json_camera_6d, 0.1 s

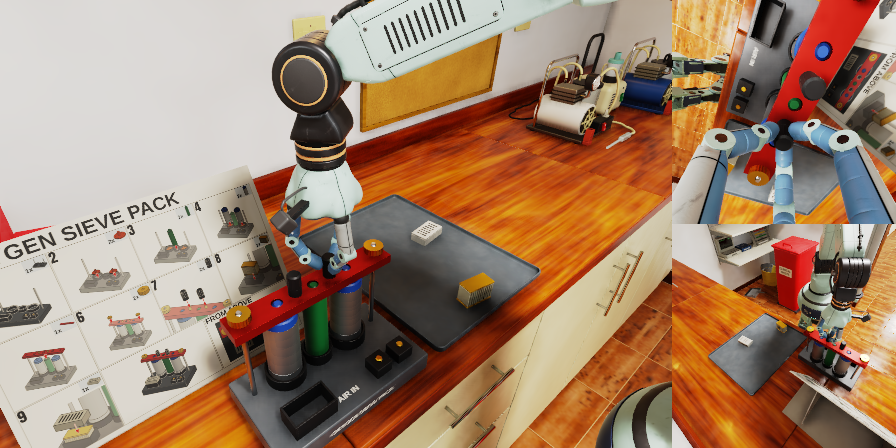R -11 49 581, 4 83 55, -54 -44 71, 12, tips 0 -14 145, 12 7 145, -12 7 145. Base. Camera 570, -2 -83 -55
{"arm": {"position": [-0.011, 0.049, 0.581], "rotation": [-0.840, 0.329, -0.431, -0.540, -0.444, 0.715], "gripper": 0.012, "thumb": [0.000, -0.014, 0.145], "index": [0.012, 0.007, 0.145], "middle": [-0.012, 0.007, 0.145]}, "base": [0.000, 0.000, 0.000]}

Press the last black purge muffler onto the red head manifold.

{"arm": {"position": [-0.011, 0.054, 0.584], "rotation": [-0.841, 0.328, -0.431, -0.540, -0.445, 0.714], "gripper": 0.012, "thumb": [0.000, 0.008, 0.131], "index": [-0.015, -0.008, 0.124], "middle": [0.014, -0.010, 0.124]}, "base": [0.000, 0.000, 0.000]}
